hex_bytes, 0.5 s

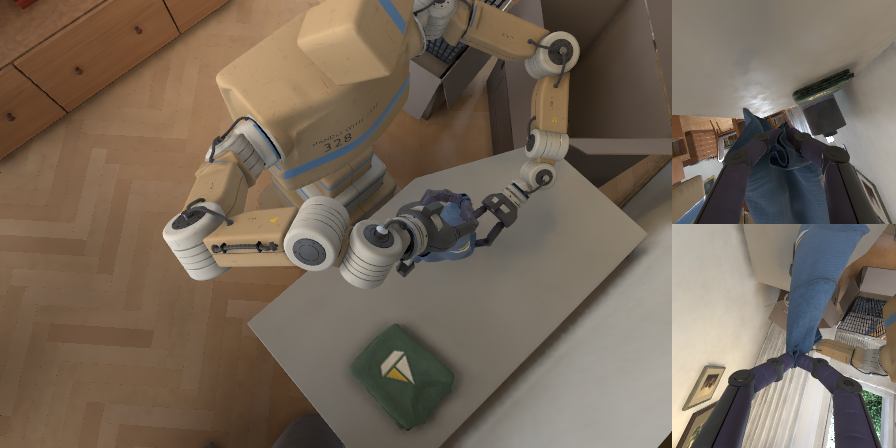R 200 684 224, 70 55 44, -66 28 69, 0, tips 0 4 144, 0 20 145. L 309 1100 269, -68 41 -60, 51 -31 -80, 0, tips 0 9 148, 0 -7 148. Base. Camera 1941, -1 96 28, 100 2 0

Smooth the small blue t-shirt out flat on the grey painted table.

97D7EA7BA8857A7442FFF80080080080080080075C86545B6C284EB8DFFF800800800800800800800800800
